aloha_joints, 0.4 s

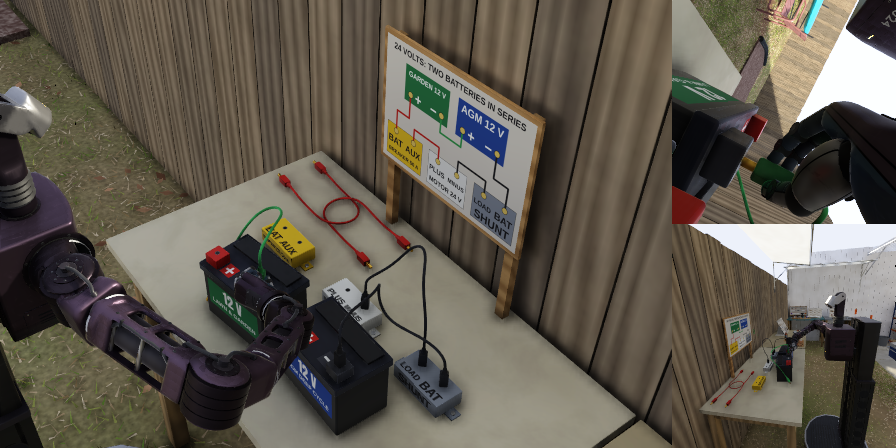R joints 98 79 -124 115 -4 46 -9, 401 -153 999, 66 70 -29, -72 70 5, 12, tips 13 26 104, 20 50 105, 5 51 105, -9 36 47, -18 35 43. Torso joints 663. Base. Camera -134 -1171 2115, 44 62 -65, 82 -58 0
[1.719, 1.382, -2.161, 2.009, -0.063, 0.805, -0.155, 0.14, 0.013, 0.026, 0.104, 0.020, 0.050, 0.105, 0.005, 0.051, 0.105, -0.009, 0.036, 0.047, -0.018, 0.035, 0.043, 0.663, 0.000, 0.000, 0.000]

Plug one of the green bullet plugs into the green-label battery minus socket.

[1.703, 1.369, -2.160, 1.994, -0.051, 0.806, -0.175, 0.00, 0.018, 0.058, 0.088, 0.017, 0.034, 0.099, 0.004, 0.036, 0.096, -0.009, 0.036, 0.047, -0.018, 0.035, 0.043, 0.663, 0.000, 0.000, 0.000]
